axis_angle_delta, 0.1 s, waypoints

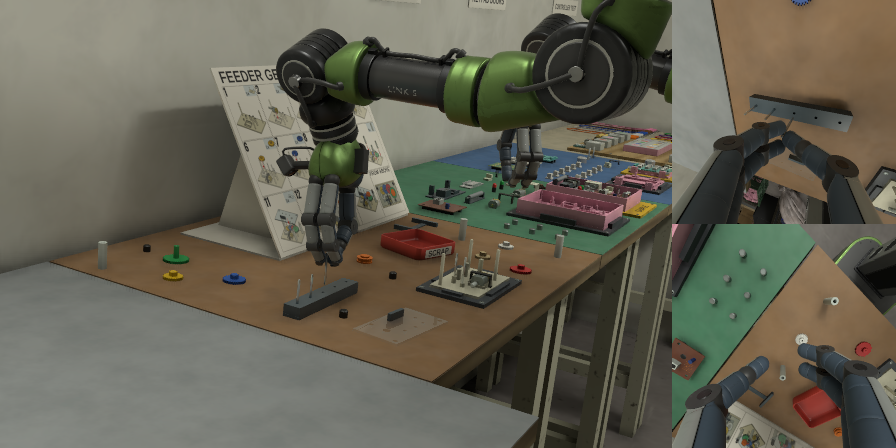R 404 -287 118, -1 0 -100, -71 71 0, 31, tips 0 -25 146, 12 23 147, -12 23 146. L 462 208 70, -19 29 -94, -3 -96 -29, 0, tips 0 7 146, 12 -6 147, -12 -5 147. Base. Camera -87 1169 391, 48 -84 -25, -86 -51 9

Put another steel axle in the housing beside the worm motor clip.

right position: 0.0 0.0 0.0; gripper: 3.1; thumb: 0.0 0.0 0.0; index: 0.0 0.0 0.0; middle: 0.0 0.0 0.0
left position: -1.2 -1.0 1.5; rotation: 0.10 -0.13 0.99 0.2; thumb: 0.0 -0.2 -0.1; index: 0.0 0.3 -0.1; middle: 0.0 0.1 0.0
base: 0.0 0.0 0.0
